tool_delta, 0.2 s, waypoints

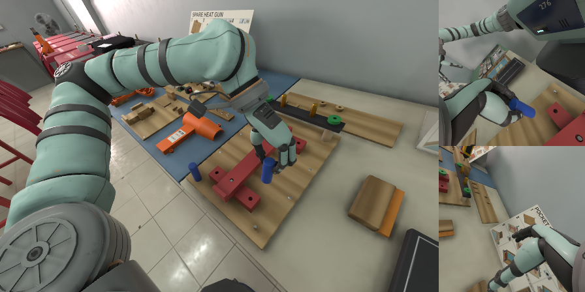R 460 167 90, 0 100 0, 26 0 96, 81, tips 13 -10 103, 18 89 104, 3 90 105. L 55 265 192, -1 100 -3, -73 2 69, 13, tips 12 -27 104, 19 -55 105, 5 -50 104. Base. Head 36 35. Camera 1252, -11 72 68, 99 16 0

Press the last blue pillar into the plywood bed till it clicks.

R500500500500500499500t500500500i500500500m500500500 L563477524500501533487t503479492i498515494m500506497 B500500500
